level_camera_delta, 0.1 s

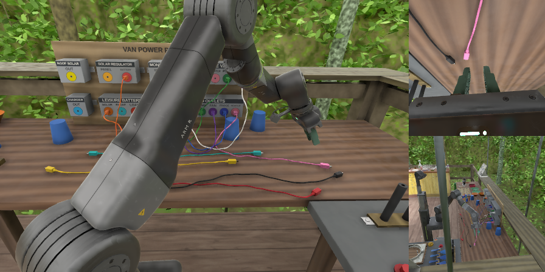R 384 342 654, 52 85 4, -8 0 100, 24. Base. Camera 443, 1 46 89, 100 -2 0

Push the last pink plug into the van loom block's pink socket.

R534526484499519499500 B500500500
